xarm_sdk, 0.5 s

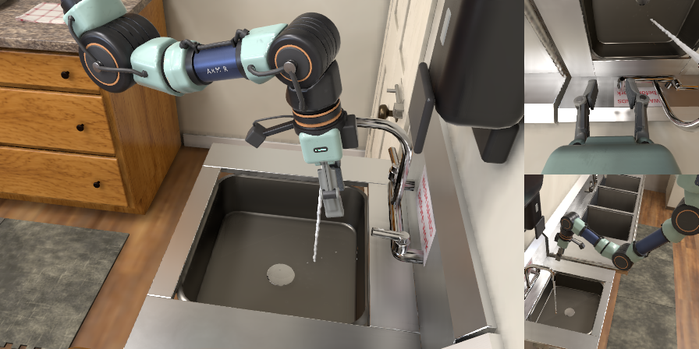R 528 -154 1102, 24 0 -97, -2 100 -1, 47. Base. Camera 511 -698 1572, -13 77 -63, 99 17 0
arm.set_servo_cartesian([527.9, -154.1, 1102.4, -179.6, 14.2, -178.8])
arm.set_gripper_position(414)
base.move(0.0, 0.0, 0.0)

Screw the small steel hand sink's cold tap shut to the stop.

arm.set_servo_cartesian([582.9, -128.2, 1036.1, -177.8, 36.1, -176.2])
arm.set_gripper_position(413)
base.move(-0.2, -0.1, 0.0)
